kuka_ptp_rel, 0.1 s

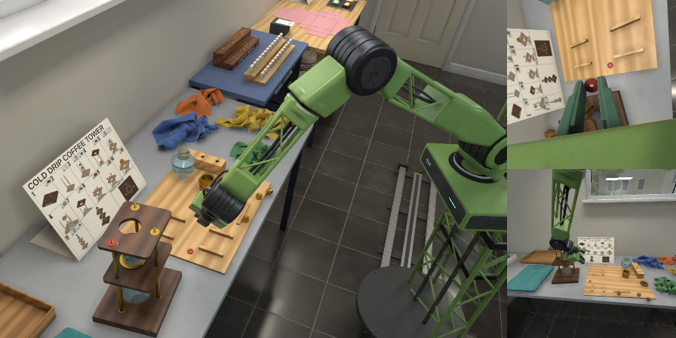R joints -20 57 88 -54 47 -3, 969 173 228, 23 -55 -80, -85 30 -44, 19. Torso joints 816. Base. Camera 974 1120 1189, -12 -77 -63, -99 6 10

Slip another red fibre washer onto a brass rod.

PTP_REL {A1 0.39, A2 -0.62, A3 -2.43, A4 7.08, A5 1.44, A6 0.14}
GRIP(0.3)
